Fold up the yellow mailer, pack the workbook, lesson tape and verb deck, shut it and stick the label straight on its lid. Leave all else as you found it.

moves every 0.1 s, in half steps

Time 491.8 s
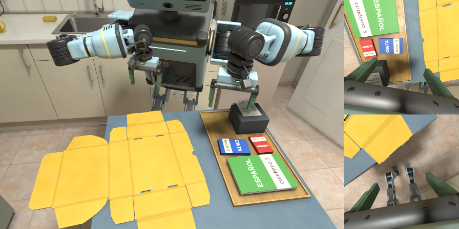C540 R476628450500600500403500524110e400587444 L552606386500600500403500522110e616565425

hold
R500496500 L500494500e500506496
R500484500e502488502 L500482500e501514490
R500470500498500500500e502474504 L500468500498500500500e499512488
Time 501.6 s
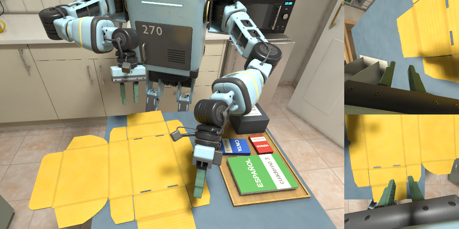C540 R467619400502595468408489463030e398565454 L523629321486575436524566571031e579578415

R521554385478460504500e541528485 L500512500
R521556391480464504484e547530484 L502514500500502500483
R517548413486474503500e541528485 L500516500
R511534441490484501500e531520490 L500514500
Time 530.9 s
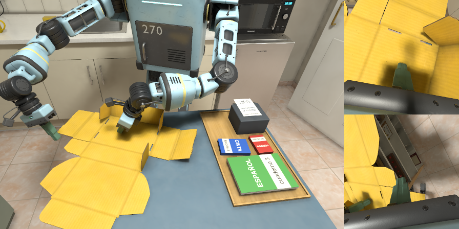C540 R399649387542589483412544518000e381581471 L453651401455589511517497599000e550599422

hold
hold
hold
R504516500500502498500 L502514500
R512532501499504492500 L502516500
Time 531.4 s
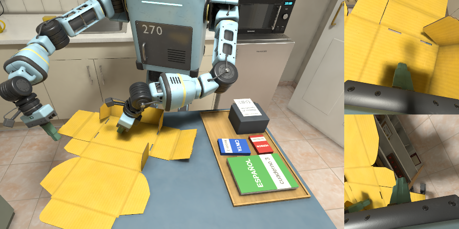C540 R399650387542589483412545519000e381582471 L453651401455589511517497599000e550599422

R520552500497504488500
R526556498495504486500
R530534496497502490500
R529502492e502498496
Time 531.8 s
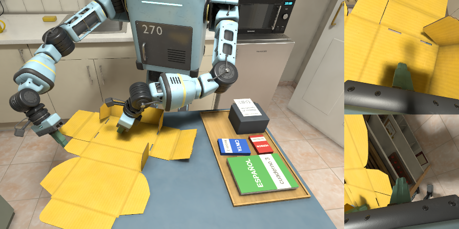C540 R405660388549585480417553520000e384589471 L453651401455589511517496599000e550599422

R525472492
R517456493502502502500
R527446492503500510500
R539444489505500518500
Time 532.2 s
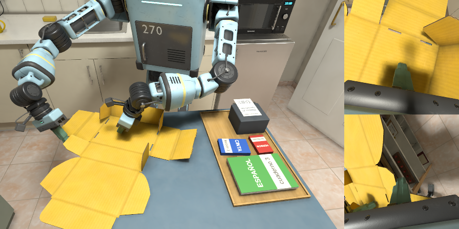C540 R408651386546587480416549521000e381584471 L453651401455589511517496599000e550599422

R547452486511502533500
R544460481514502545500
R554472474512502545500
R565490471509504535500e573468440
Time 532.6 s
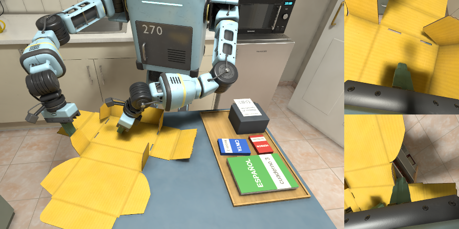C540 R419642382519597487406522525000e388574462 L453651401455589511517496599000e550599422

R570516474506502521500e574490450
R568540477
R545552486500500502500
R523542490500500504500
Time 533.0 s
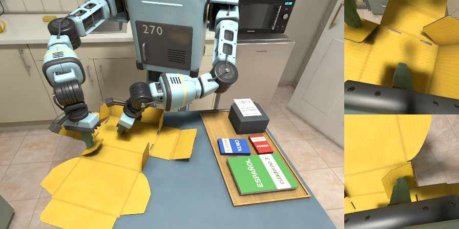C540 R433649378510599490404512527000e402575454 L453651401455588511517496599000e550599422

R501506488497502512500
R486470481495502518500
R465458459495502516500
R453462440497500512500
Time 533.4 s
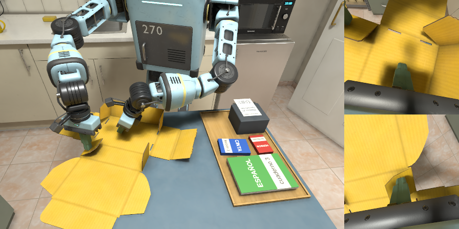C540 R430645373500599487404503528000e407573451 L453651401455589511517497599000e550599422

R448476454497500508500
R449494486
R462504503
hold
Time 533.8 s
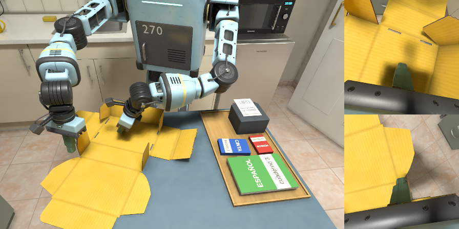C540 R419643368496599486404500528000e409572450 L453651401455589511517496599000e550599422

R498502498
hold
hold
hold
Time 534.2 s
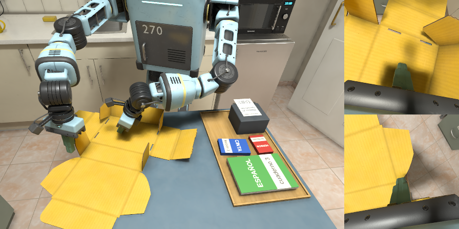C540 R419643368496599486404500528000e409572450 L453651401455589511517496599000e550599422

R507492517498500502500e465484511
R513482535494500502500
R513474543490500503500
R512474549490500503500
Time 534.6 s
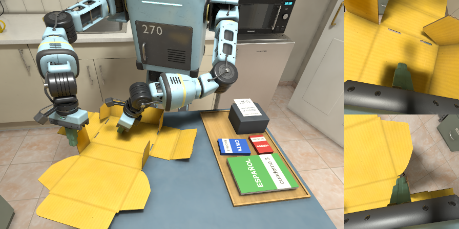C540 R421638373494598480404500528000e398567454 L453651401455589511517496598000e550599422

R516478555488500503500
R516482555488500503500
R515492557488500503500
R515502559488500503500e459490531
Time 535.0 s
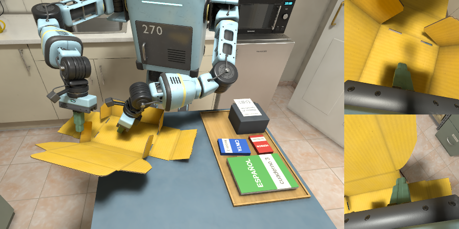C540 R425633384491594469404500528000e386563462 L453651401455589511517496598000e550599422

R513510559490500503500
R514516555490500503500
R512524549490500503500
R509526541490500503500
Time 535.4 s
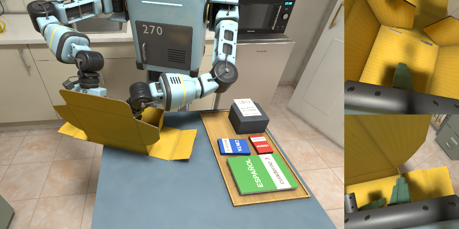C540 R428634395488590459404500528000e379564468 L453651401455589511517496598000e550599422

R504520524
hold
hold
hold
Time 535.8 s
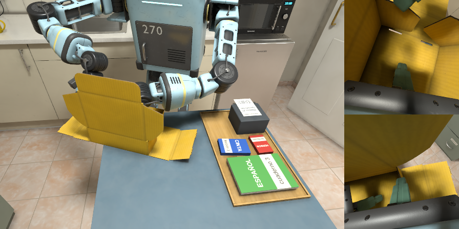C540 R429636399488589456404500528000e378565469 L453651401455589511517496598000e550599422

L524496500497502488510
L548472500494504477524
L572436500490506469500e531442468
R502502500 L592412504489510463528
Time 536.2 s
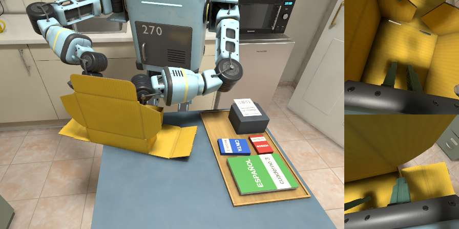C540 R428636398488589457404500528000e378565469 L462645401468595508519498598024e554593418

L604414504489510461500
L610428505489510463531
L614450507492508469500
L608474507496506478512
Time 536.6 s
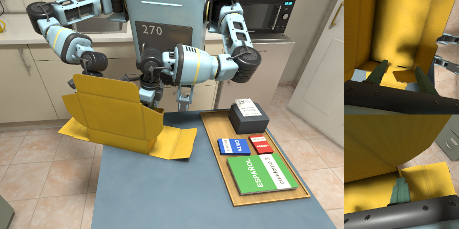C540 R429636398488589457404500528000e378565469 L486629402493600501526500596069e565580414

L569508494497504486500
L524532480
L495534463
L488524455
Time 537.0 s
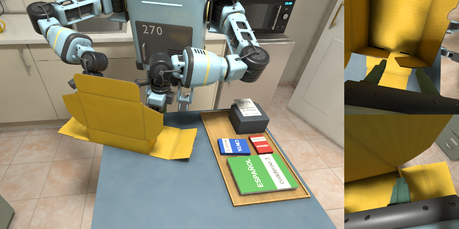C540 R429636399488589457404500528000e378565469 L494633398500600500528500596070e569581414

L489522461e478498498
L492526473e484500499
L495520486
L500514498
